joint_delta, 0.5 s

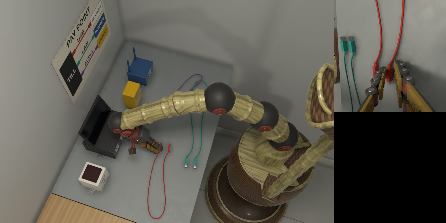R joints -25 35 9 79 3 88 94, 517 241 28, -49 -18 -85, 80 29 -52, 17. Torso joints 69. Camera 234 709 1408, 21 -42 -88, -90 -43 -1

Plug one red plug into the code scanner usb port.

R500498502503500495500499
